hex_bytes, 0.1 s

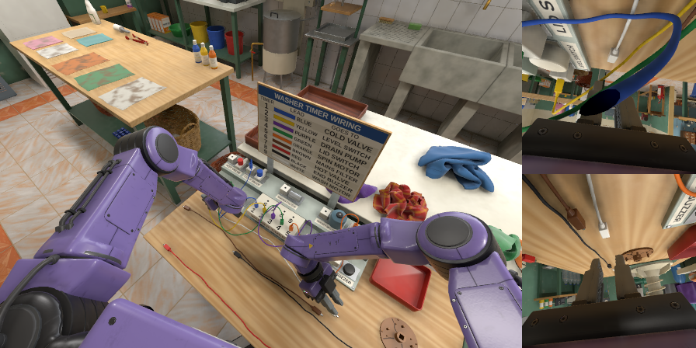R 210 728 133, 54 68 -49, 67 0 74, 21. L -212 728 515, -58 62 52, -67 0 -74, 21. Base. Camera 799, 0 76 65, 100 0 0

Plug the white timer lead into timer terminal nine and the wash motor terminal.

86D80885A7EB8027EEC7885E7F985584E814825C78800800800
